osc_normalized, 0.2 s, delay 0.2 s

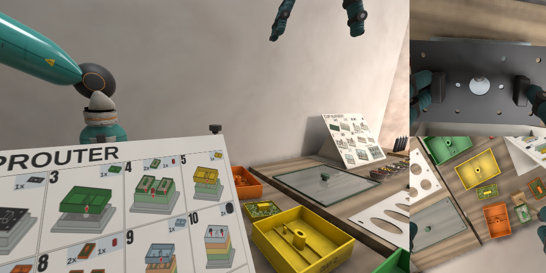R 509 -197 465, 0 0 -100, 0 100 0, 126, tips 0 -75 146, 12 74 147, -12 74 147. L 516 261 136, 11 7 -99, 50 -87 0, 98, tips 0 60 146, 12 -55 147, -12 -55 147. Base. Camera 201 4 314, 98 5 -20, 5 -100 0

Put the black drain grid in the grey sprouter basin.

[0.000, 0.000, 0.000, 0.000, 0.000, 0.000, -1.00, 0.000, 0.000, 0.000, 0.000, 0.000, 0.000, 0.000, 0.000, 0.000, 0.000, 0.000, -0.043, 0.000, 0.000, 0.000, -0.31, 0.000, 0.000, 0.000, 0.000, 0.000, 0.000, 0.000, 0.000, 0.000, 0.000, 0.000, 0.000]
